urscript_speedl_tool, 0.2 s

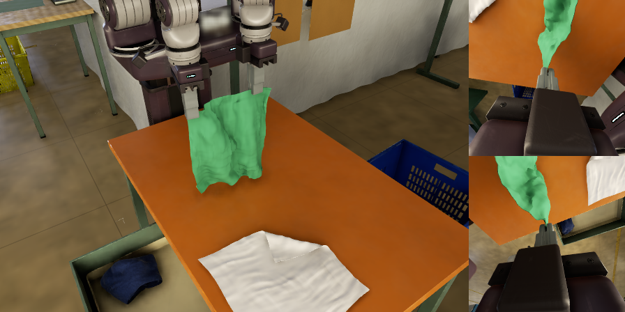R -107 421 696, 1 100 -1, 33 -1 -94, 2. L 39 417 794, 0 100 -1, -55 1 84, 2. Base. Camera 1481, -2 62 79, 100 3 0

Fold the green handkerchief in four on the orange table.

speedl(in_tool([-0.132, -0.110, -0.021, 0.00, 0.00, -0.69]), a=5) # right
rq_move(247) # right
speedl(in_tool([0.055, 0.136, -0.014, 0.00, -0.01, 0.04]), a=5) # left
rq_move(247) # left
set_base([0.000, 0.000, 0.00])
